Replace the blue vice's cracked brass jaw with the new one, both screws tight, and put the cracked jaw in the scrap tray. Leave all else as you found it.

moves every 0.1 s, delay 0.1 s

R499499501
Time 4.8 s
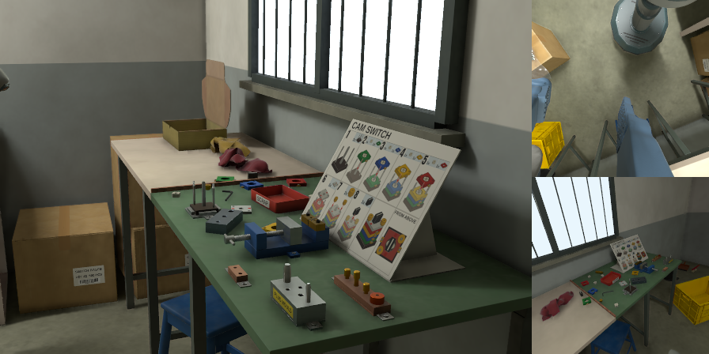C514 R284578665500600500538500593090e228442695

B502500500
B507499500
B514498500
B522497500
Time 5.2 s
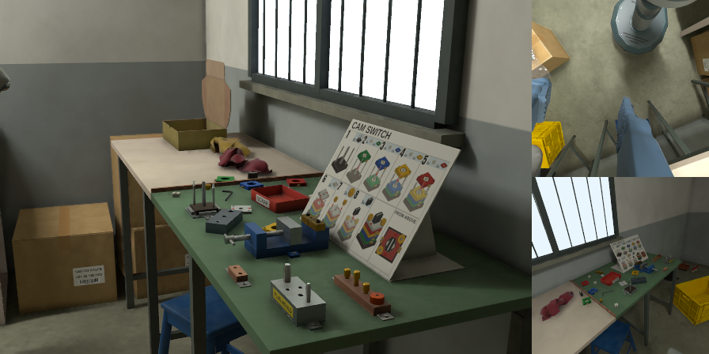C514 R286578664500600500538500593090e231442694

B529495500
B536494500
B542494500
B548493500
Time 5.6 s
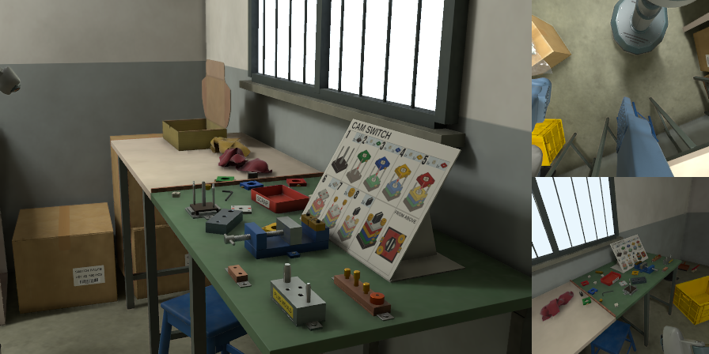C514 R299579656500600500538500593090e243442686

B553492500
B558491500
B563491500
B566490500
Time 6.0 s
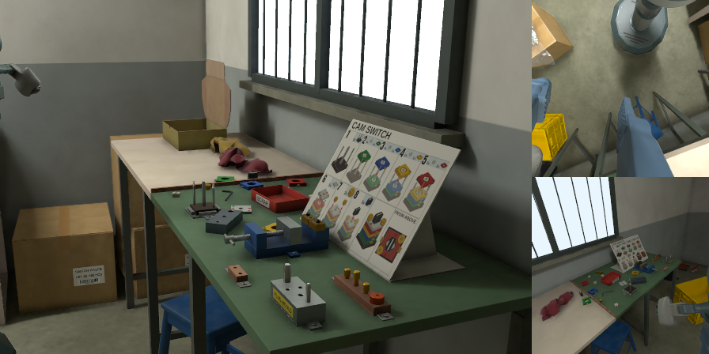C514 R320579644500600500538500593090e264442674

B569490500
B572489500
B573489500
B574489500
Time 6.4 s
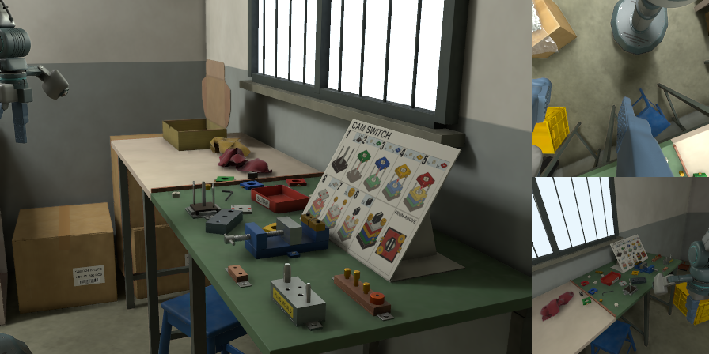C514 R346579629500600500538500593090e290442659

B574489500
B573489500
B571489500
B570490500
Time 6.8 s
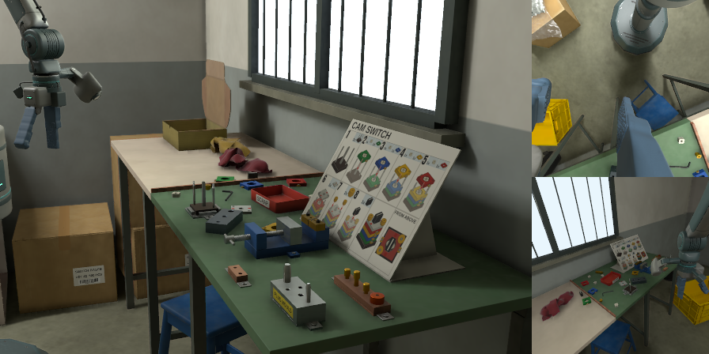C514 R372579613500600500538500593090e316442644

B567490500
B563491500
B558491500
B554492500
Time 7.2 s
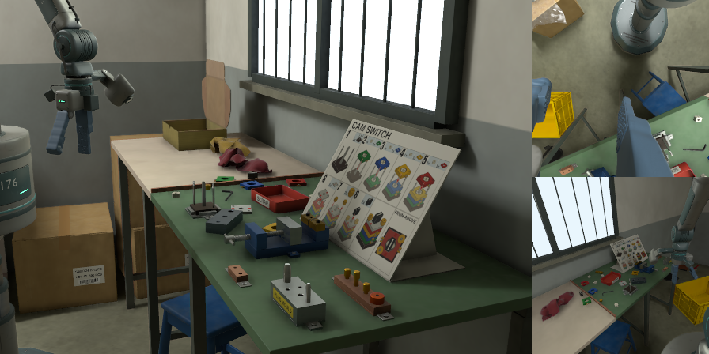C514 R396579600500600500538500593090e340442630

B549493500
B543494500
B536494500
B529495500
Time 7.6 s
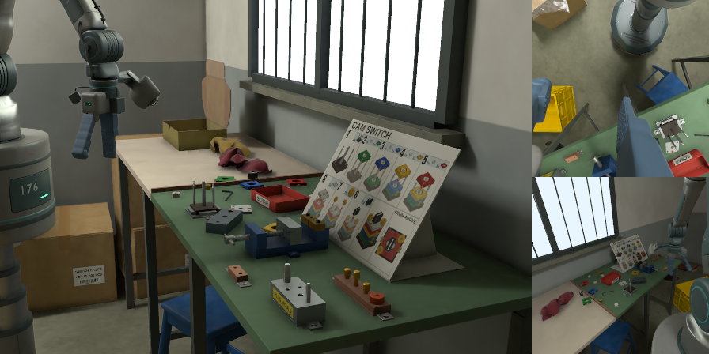C514 R412579590500600500538500593090e356442621

B522497500
B515498500
B508499500
hold
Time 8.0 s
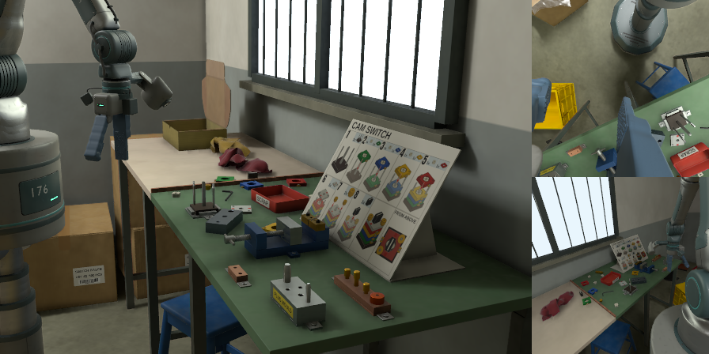C514 R418579587500600500538500593090e362442617

hold
hold
hold
R500499501
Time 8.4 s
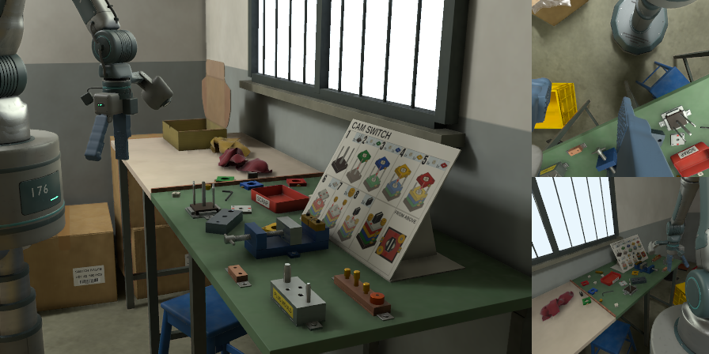C514 R418578587500600500538500593090e362442617

R502500505500502500500
R506501511500504500495
R514504520500508500500
R521506528500512500491
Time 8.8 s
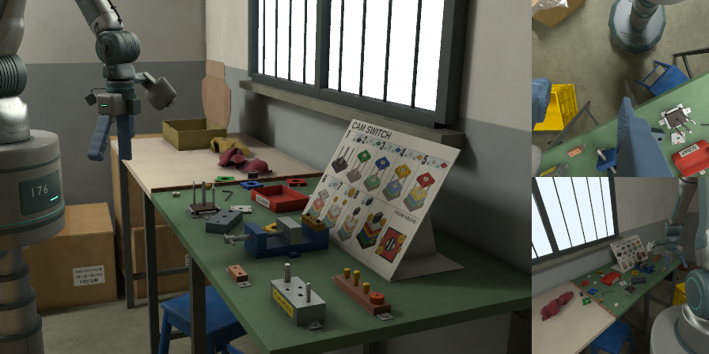C514 R422580593500600500545500589081e364443618

R526507535500516500500
R528508540500517499496
R528509542500518499500
R529508541500518499495
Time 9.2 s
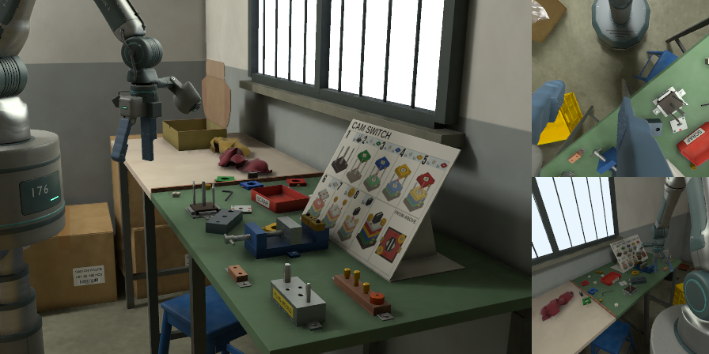C514 R432583607500600500564500577077e372446624

R529508541500518499500
R529509540500518499496
R529509541501518499500
R529509540501518499495
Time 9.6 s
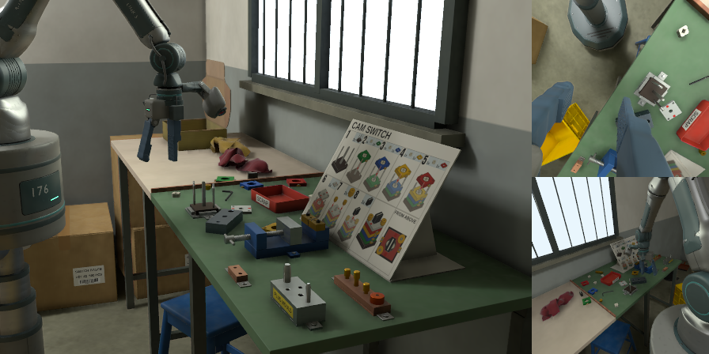C514 R444588624500600499582501557068e382451632

R528508540500517499500
R527508540500517499496
R528508541501518499500
R528509540501518499496
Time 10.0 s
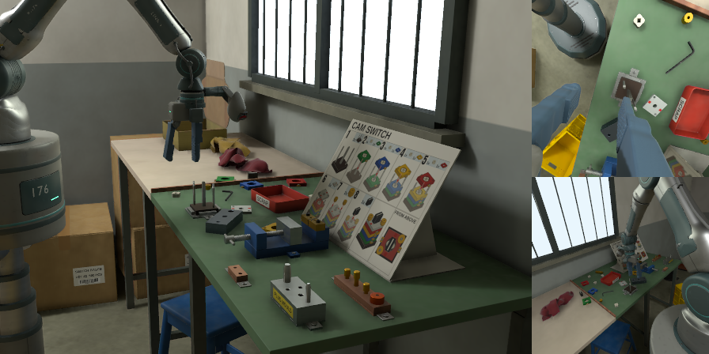C514 R458592644500600500595500531056e390458640

R527509540501518500500
R527508540500518499495
R527508541500518499500
R527509540500517499500
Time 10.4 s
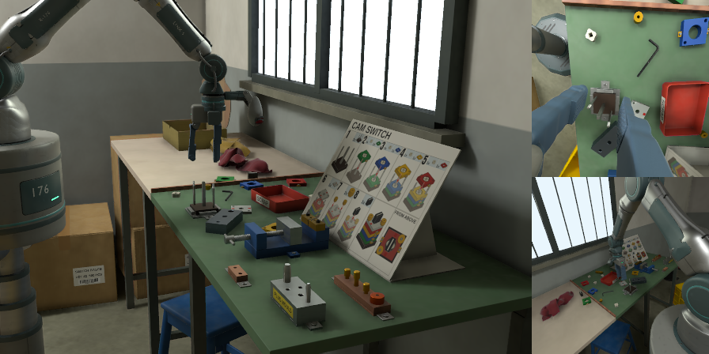C514 R468596659500600499600501509050e398466650

R526513538501517499500
R523518535501515499496
R516527526501511499500
R510532516500507499500
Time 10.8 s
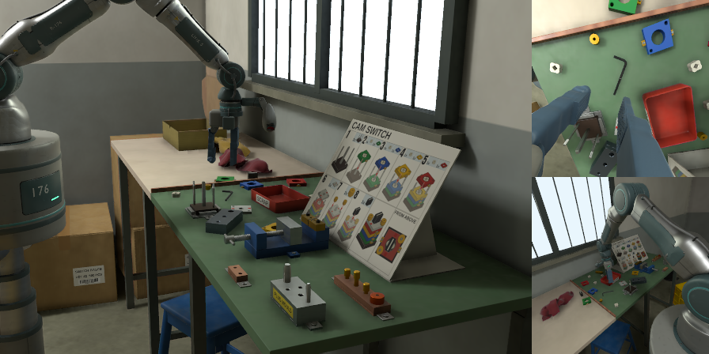C514 R478604674499600500599501487046e406478658

R504527506
R501516502501501499500
R499506500
hold
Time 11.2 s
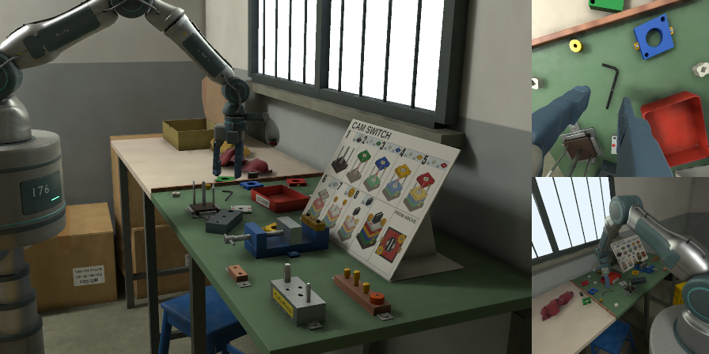C514 R479613676500600500599500484046e409484659

R498499499500500500500
hold
R499499500500500500489
R497502501
R493507501500500500465
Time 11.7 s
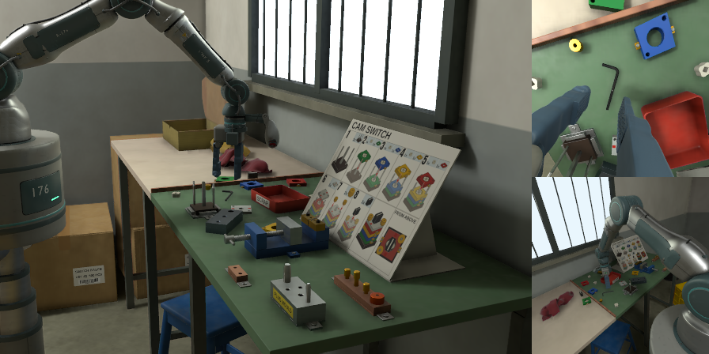C514 R479613676500600500599500484037e409484659

R487516502
R484522504500500499493
R487523503
R493519501
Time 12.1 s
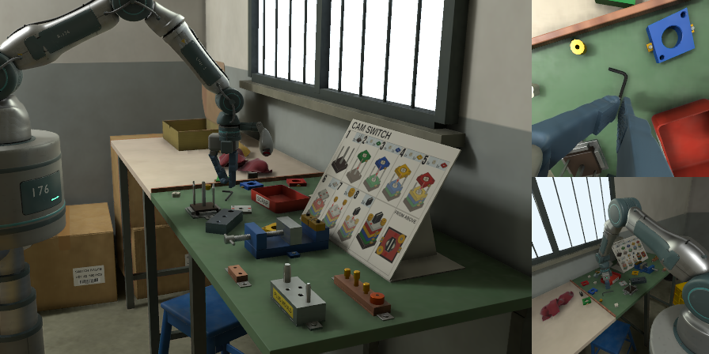C514 R474622678500600500599500484004e410487661

R497514500
R498509500500498500500
R497504499500492500500
R495502498500485500500
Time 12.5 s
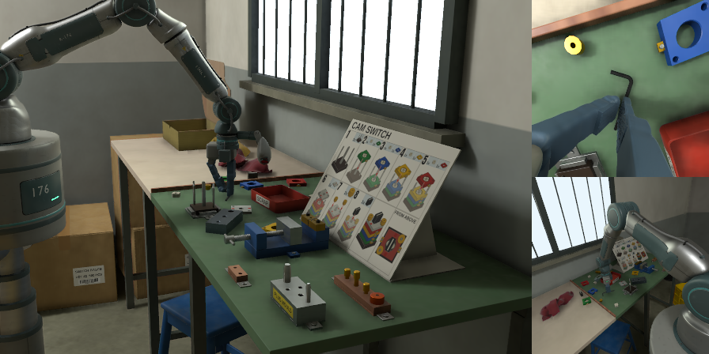C514 R473626678500600500599500488004e411489662

R492502497500475501500
R490502496500467501500
R490502496500463500500
R490502496500462500500
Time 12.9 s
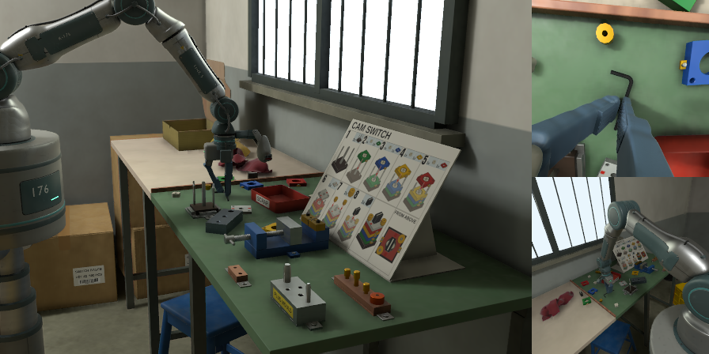C514 R470626676501600500593499537004e411488661

R490502496500462501500
R490502496500462501500
R487502495500462501500
R485502494500461500500
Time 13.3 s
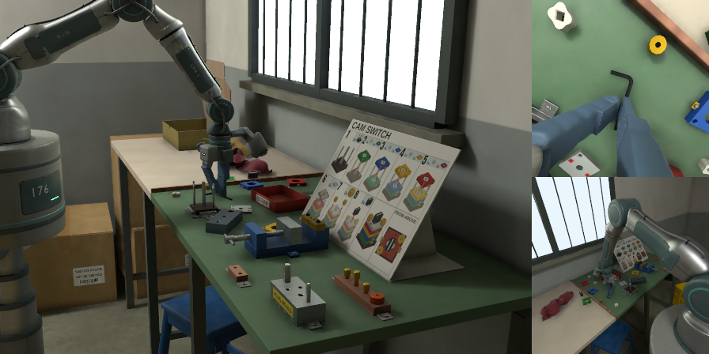C514 R466626675500600500560500580004e410486661

R483502493500462500500
R481502492500462501500
R478502491500462501500
R475502490500462501500
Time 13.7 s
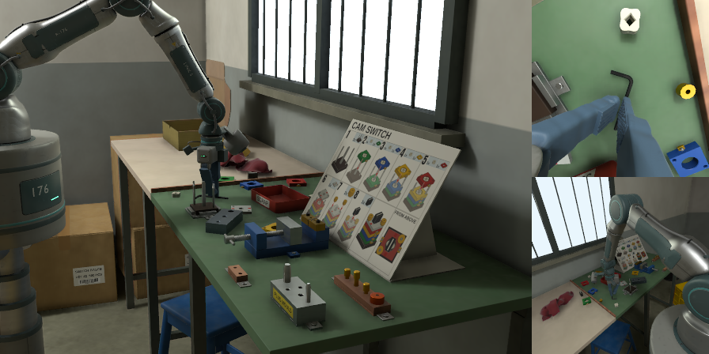C514 R460626672500600500516500599004e408482659

R471502489500465500500
R467502488500469500500
R464502486499476501500
R464502486499483501500
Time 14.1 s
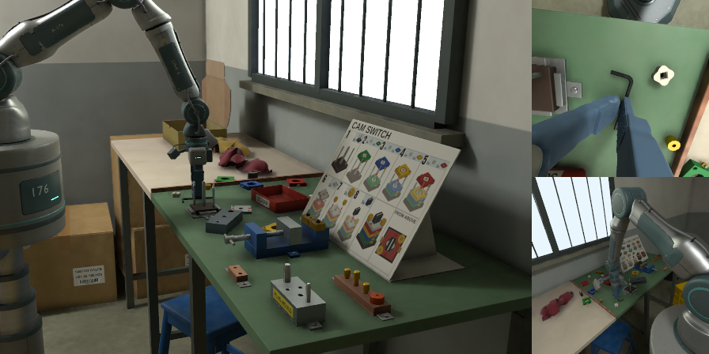C514 R448626667501600500472500596004e405477657

R471502489500489501500
R479502492500493501500
R489502495
R494502498
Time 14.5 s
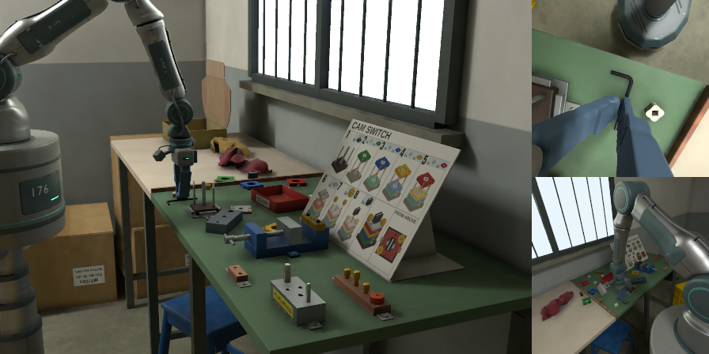C514 R440626664500600500462500592004e403474656

R497502499
hold
R497502499
R492502497
R486502495
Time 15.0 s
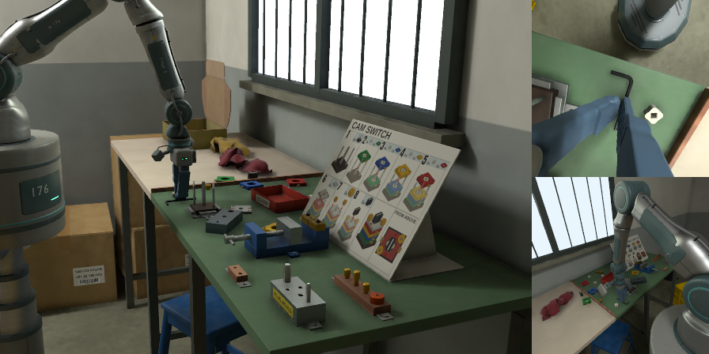C514 R439626664500600500462500592004e403473656

R480502492
R477502491500501500500
R478502492
R482501494
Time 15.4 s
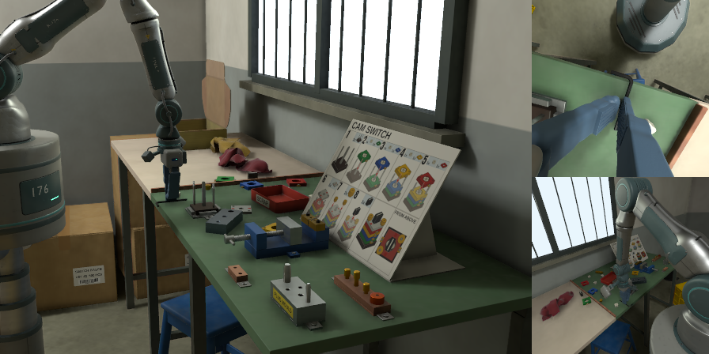C514 R431626660500600500463500593004e401471654

R489500496
R495499498
R498497499
R498494500500500500507
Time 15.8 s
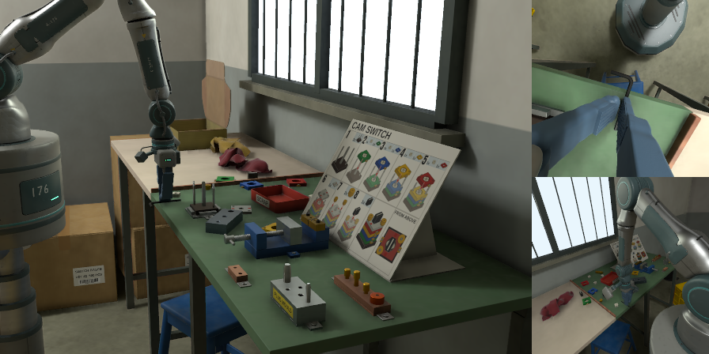C514 R429626660500600500463500593004e401470654

R496490500
R492488502500500500530
R485489504
R478492507500500500517
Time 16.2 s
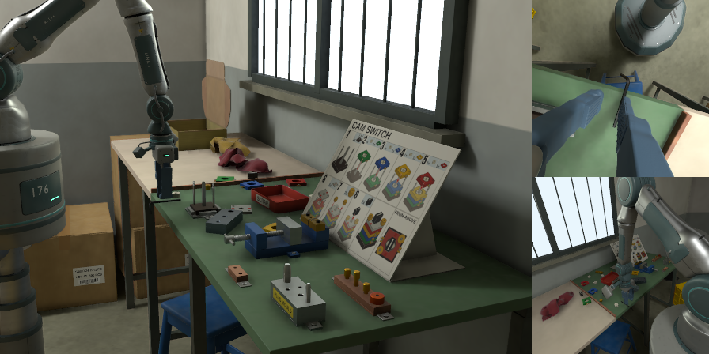C514 R426622660500600500463500593034e397466654

R480494506
R485496504
hold
R497499500
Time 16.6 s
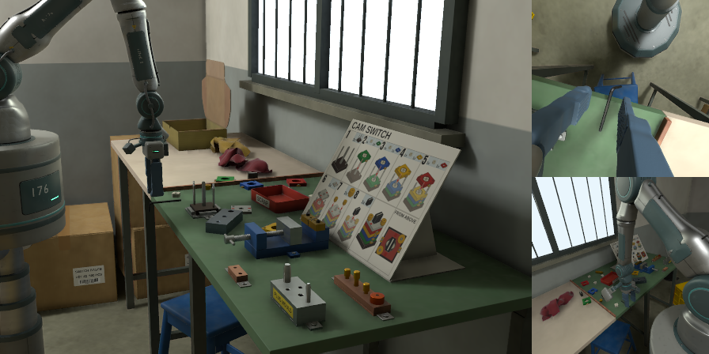C514 R420621662500600500463500593044e395464656

hold
hold
hold
hold
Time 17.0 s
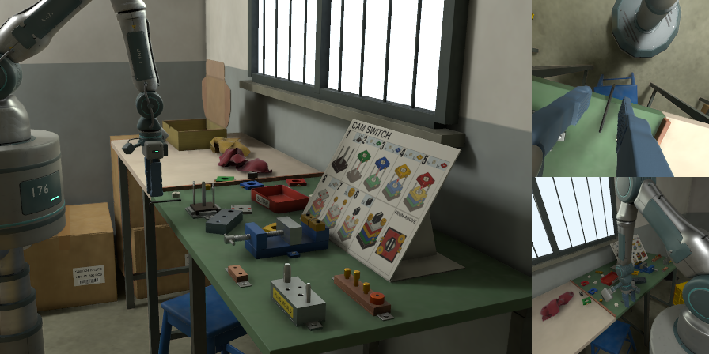C514 R420621662500600500463500593044e395464656

R498498500
R498497500
hold
hold
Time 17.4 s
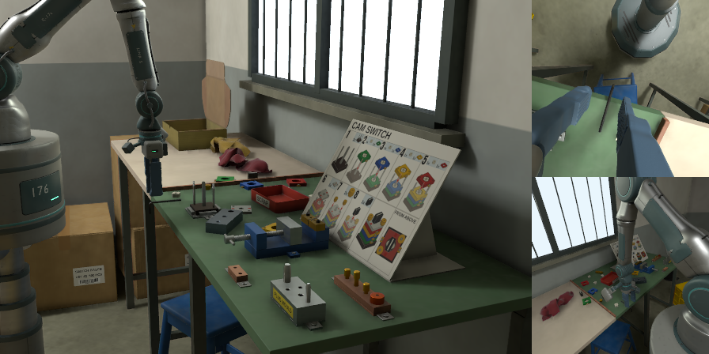C514 R420620663500600500463500593044e394464656

hold
hold
hold
hold
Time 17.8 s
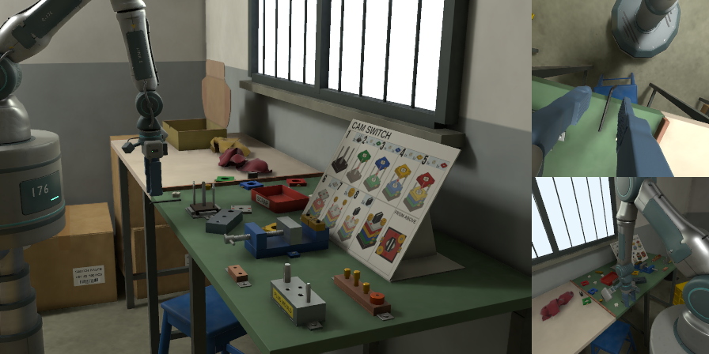C514 R420621662500600500463500593044e394464656

hold
hold
hold
hold
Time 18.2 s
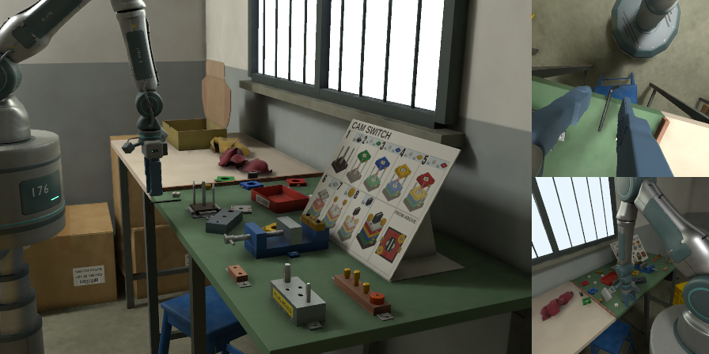C514 R420621662500600500463500593044e394464656

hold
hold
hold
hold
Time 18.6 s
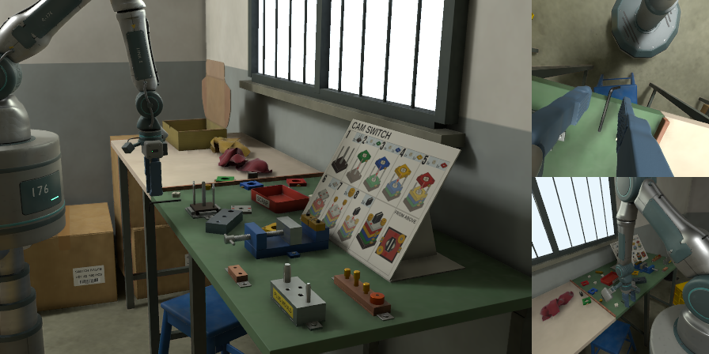C514 R420621662500600500463500593044e394464656

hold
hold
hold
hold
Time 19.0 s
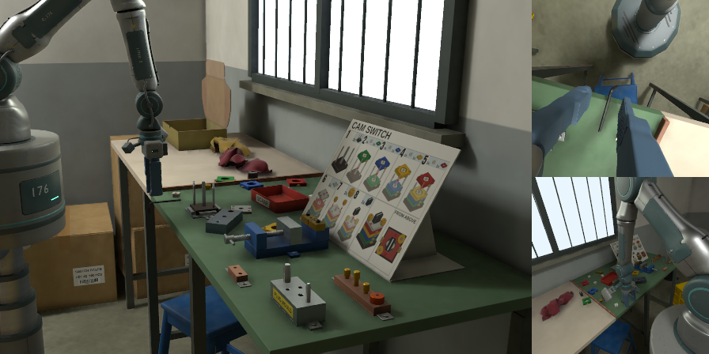C514 R420621662500600500463500593044e394464656

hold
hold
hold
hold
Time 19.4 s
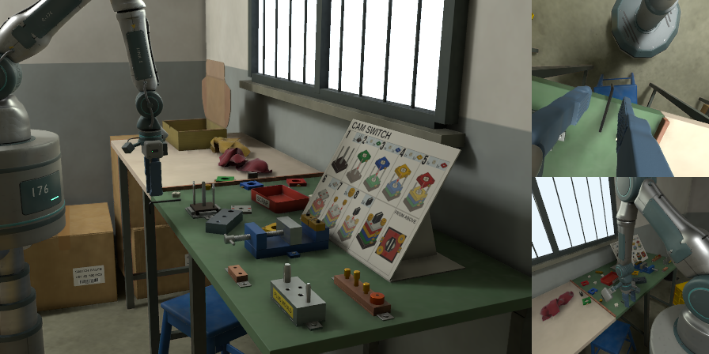C514 R420621662500600500463500593044e394464656

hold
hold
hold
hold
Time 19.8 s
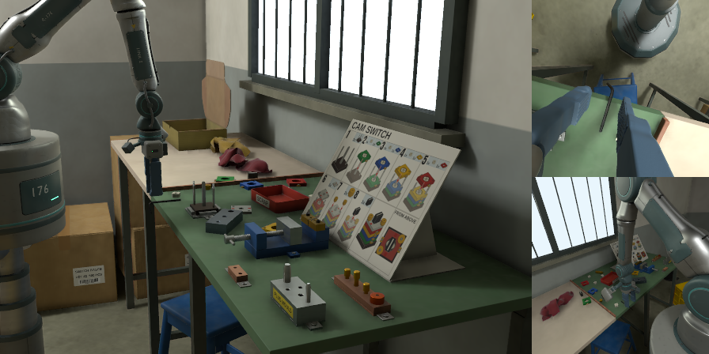C514 R420621662500600500463500593044e394464656

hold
R496503499500500500497
R494508500500500500496
R493515500
